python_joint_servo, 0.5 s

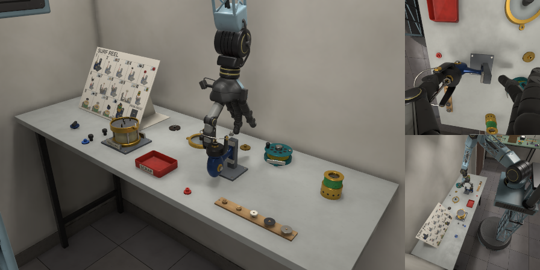R joints 33 69 10 100 -36 22 6, 590 -262 144, -11 0 -99, 99 -1 -11, 124, tips 0 -77 175, 30 123 158, 0 70 178, -30 123 159. Torso joints 873. Base. Camera -221 -830 619, 70 56 -44, 63 -78 0
arm.servo_j([0.582, 1.199, 0.178, 1.740, -0.632, 0.377, 0.108])
arm.gripper.move(0.124)
arm.move_thumb(0.000, -0.077, 0.175)
arm.move_index(0.030, 0.123, 0.158)
arm.move_middle(0.000, 0.070, 0.178)
arm.move_ring(-0.030, 0.123, 0.159)
torso.move(0.873)
base.move(0.000, 0.000, 0.000)

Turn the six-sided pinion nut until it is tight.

arm.servo_j([0.587, 1.219, 0.218, 1.681, -0.651, 0.434, 0.126])
arm.gripper.move(0.120)
arm.move_thumb(0.000, -0.073, 0.176)
arm.move_index(0.030, 0.125, 0.157)
arm.move_ring(-0.030, 0.126, 0.156)
